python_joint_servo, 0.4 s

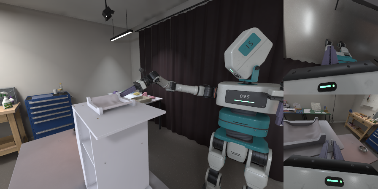R joints 106 58 -84 69 -133 62 46, 702 -579 534, 78 -47 -42, -52 -86 0, 18. L joints 121 46 -82 127 -52 99 103, 274 153 413, -3 -3 -100, 30 -95 2, 2. Torso joints 401. Base. Camera 1141 36 703, -70 -68 -22, -69 72 -3
right.servo_j([1.846, 1.013, -1.470, 1.201, -2.324, 1.077, 0.800])
right.gripper.move(0.018)
left.servo_j([2.120, 0.809, -1.435, 2.214, -0.903, 1.720, 1.800])
left.gripper.move(0.002)
torso.move(0.401)
base.move(0.000, 0.000, 0.000)

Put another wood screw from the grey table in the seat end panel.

right.servo_j([1.885, 1.053, -1.454, 1.304, -2.319, 1.165, 0.811])
left.servo_j([2.102, 0.759, -1.395, 2.120, -1.030, 1.708, 1.629])
left.gripper.move(0.000)
